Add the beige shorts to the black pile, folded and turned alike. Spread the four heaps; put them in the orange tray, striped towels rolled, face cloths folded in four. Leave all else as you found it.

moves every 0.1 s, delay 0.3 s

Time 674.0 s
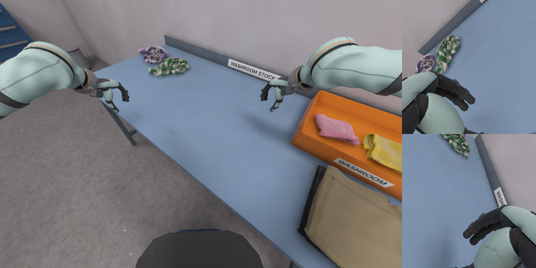C553 R559577340500600500480500598044t513511604i517567605m503568605e619528267 L430581344500600500476500403044t513489605i518432606m503432605e377550265 E499540

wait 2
B500501500
B502504498
B504509495
B506514493
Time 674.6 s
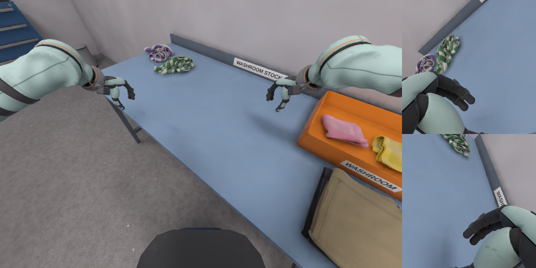C553 R561577339500600500482500598044t513511604i517567605m503568605e620528264 L432581345500600500474500403044t513489605i518432606m503432605e377550268 E500540

B507518491
B509523489
R499498499 B511528487
B513532485
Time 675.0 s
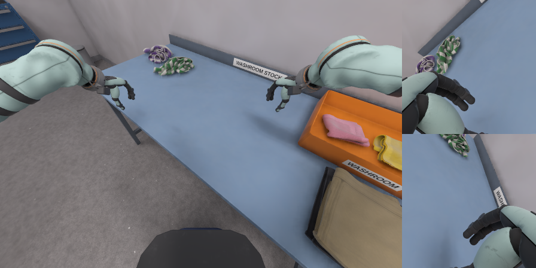C553 R561578340499600500482500598044t513511604i517567605m503568605e620528265 L432581345500600500474500403044t513489605i518432606m503432605e378550267 E500540

B515536483
B517540481
B518543479
B519547477
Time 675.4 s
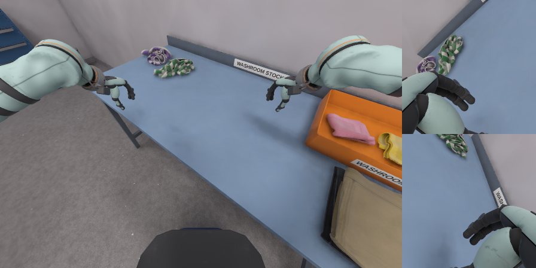C553 R561577340500600500482500598044t513511604i517567605m503568605e621528265 L432581345500600500474500403044t513489605i518432606m503432605e379550266 E500540

B521550475
B523553474
B524556473
B525559472
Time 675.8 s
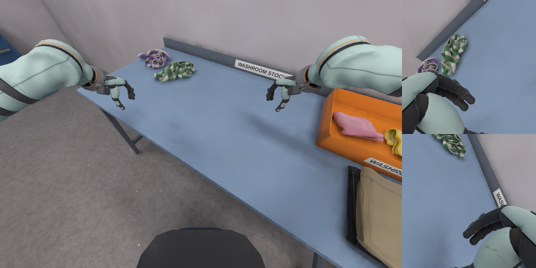C553 R561578340500600500482500598044t513511604i517567605m503568605e622528265 L432581345500600500474500403044t513489605i518432606m503432605e379550265 E500540

B526561471
B527562469
B527563468
B528565468
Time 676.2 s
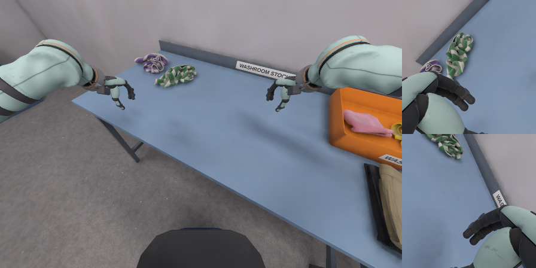C553 R561578340500600500482500598044t513511604i517567605m503568605e622528265 L432581345500600500474500403044t513489605i518432606m503432605e380550265 E500540

B528566468
B528567468
B529567468
B529567467
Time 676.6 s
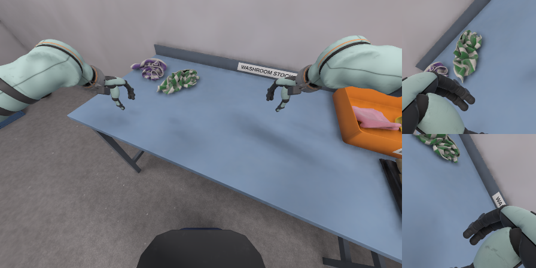C553 R561577340500600500482500598044t513511604i517567605m503568605e623528265 L432581345500600500474500403044t513489605i518432606m503432605e380550265 E500540

B528567467
B528566468
B528564469
B527563469
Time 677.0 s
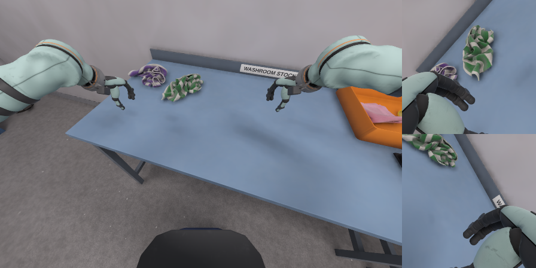C553 R561577340500600500482500598044t513511604i517567605m503568605e623528265 L432581345500600500474500403044t513489605i518432606m503432605e381550265 E500540

B526561470
B525559471
B524557472
B523555474
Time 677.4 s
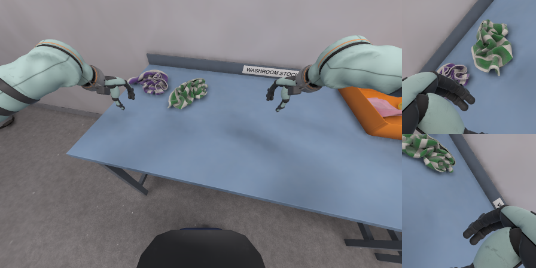C553 R561577340500600500482500598044t513511604i517567605m503568605e620528265 L432581345500600500474500403044t513489605i518432606m503432605e378550268 E500540

B522552475
B521548476
B519545478
B517541480
